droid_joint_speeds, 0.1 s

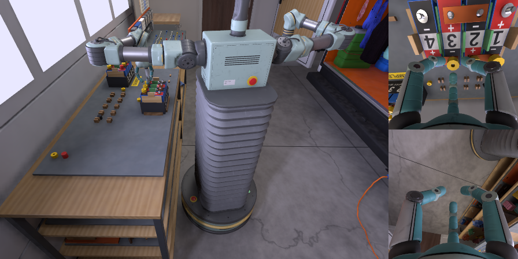R joints 120 85 -108 125 -123 122 108, 328 -421 232, 0 0 -100, 33 94 0, 34, tips 0 -25 146, 22 12 147, -22 12 147. L joints 22 93 -23 132 -123 107 -156, 295 424 168, -1 0 -100, -96 -29 0, 36, tips 0 26 146, 22 -13 146, -23 -13 147. Torso joints 375. Base. Camera -864 331 729, 76 -13 -64, -16 -99 1

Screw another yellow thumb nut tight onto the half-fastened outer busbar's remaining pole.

[0.00, 0.00, 0.00, 0.00, 0.00, -0.01, 0.00, 0.76, 0.000, 0.000, 0.000, 0.000, 0.000, 0.000, 0.000, 0.000, 0.000, -0.12, 0.00, 0.28, -0.02, 0.03, 0.16, -0.09, 0.75, 0.000, 0.000, 0.000, 0.000, 0.000, 0.000, 0.000, 0.000, 0.000, 0.001, 0.000, 0.000, 0.00]
